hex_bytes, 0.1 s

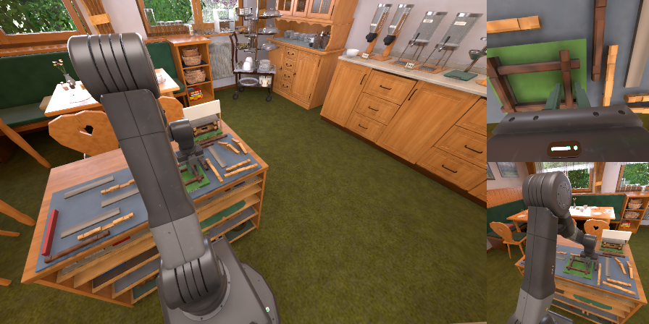R -233 591 552, 0 100 0, 85 0 52, 26. Base. Camera 1402, 0 70 72, 100 0 0

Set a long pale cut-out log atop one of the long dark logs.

81E7B27638017FD7ABC3C800800800
